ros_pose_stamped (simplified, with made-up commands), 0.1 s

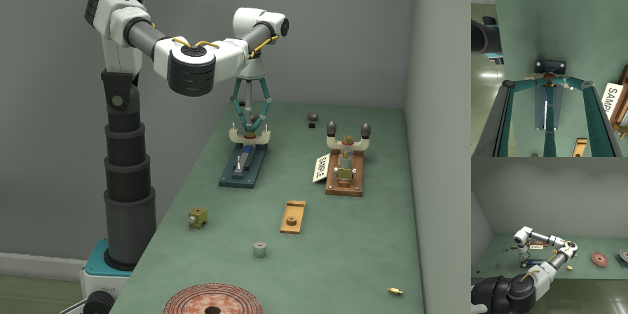R 391 -153 80, 0 0 -100, 84 -55 0, 11, tips 0 -12 199, 11 5 199, -10 7 199. Base. Camera 481 -2004 795, -6 91 -40, 100 7 -1
pose: {position: {x: 0.3912, y: -0.1526, z: 0.0803}, orientation: {x: -0.879, y: -0.477, z: -0.003, w: 0.001}}
gripper: {position: 0.0108}
thumb: {thumb_x: 0.0000, thumb_y: -0.0115, thumb_z: 0.1993}
index: {index_x: 0.0109, index_y: 0.0051, index_z: 0.1994}
middle: {middle_x: -0.0096, middle_y: 0.0070, middle_z: 0.1993}
base: {forward: 0.0000, left: 0.0000, turn_left: 0.000}

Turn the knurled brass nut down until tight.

pose: {position: {x: 0.3905, y: -0.1526, z: 0.0765}, orientation: {x: -0.987, y: -0.161, z: -0.003, w: 0.000}}
gripper: {position: 0.0105}
thumb: {thumb_x: 0.0000, thumb_y: -0.0120, thumb_z: 0.1991}
index: {index_x: 0.0098, index_y: 0.0065, index_z: 0.1995}
middle: {middle_x: -0.0099, middle_y: 0.0069, middle_z: 0.2000}
